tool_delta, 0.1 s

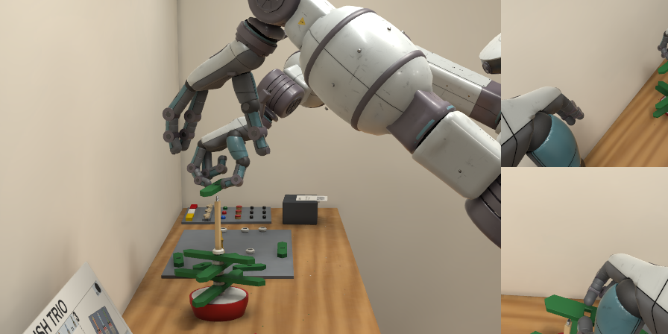R -79 315 1604, -12 93 -35, -94 1 34, 10, tips 24 36 133, 26 76 136, 9 56 78. L -50 162 1201, 0 100 0, 92 0 -39, 119, tips 21 14 152, 30 -130 154, 6 -130 154. Base. Camera 585, 0 17 99, 100 1 0

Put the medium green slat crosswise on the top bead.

R503498502500501500490t501506497i501493497m500500500 L500500500 B500500500
